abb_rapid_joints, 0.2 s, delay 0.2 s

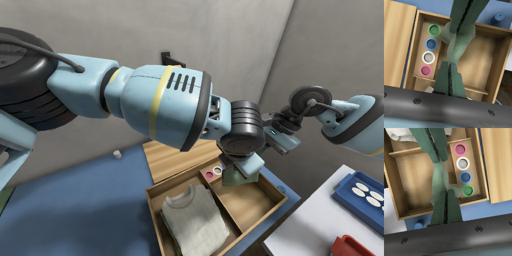R joints 112 53 -72 107 -75 86 -66, 487 -196 154, -5 39 -92, 86 48 16, 2. L joints 143 -1 -104 98 92 -61 39, 452 -133 154, 30 -24 -93, -86 -49 -15, 3. Torso joints 368. Base. Head 0 38. Camera 214 0 482, 79 0 -61, 0 -100 0
T_ROB_R: MoveAbsJ [112.4,52.6,-72.0,106.9,-75.2,86.0,-66.3], vmax, fine, tool0;
T_ROB_R: g_MoveTo 2.4;
T_ROB_L: MoveAbsJ [143.5,-1.4,-104.4,98.0,91.8,-61.4,39.4], vmax, fine, tool0;
T_ROB_L: g_MoveTo 3.0;
Set_torso [367.9];
Set_base [0.0,0.0,0.0];
Set_head [0.1,37.9];

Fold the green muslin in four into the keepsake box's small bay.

T_ROB_R: MoveAbsJ [116.0,44.7,-70.9,96.8,-75.6,88.4,-67.9], vmax, fine, tool0;
T_ROB_R: g_MoveTo 0.0;
T_ROB_L: MoveAbsJ [145.3,2.3,-103.9,93.6,95.1,-63.9,29.9], vmax, fine, tool0;
T_ROB_L: g_MoveTo 5.5;
Set_torso [367.0];
Set_head [0.0,38.0];
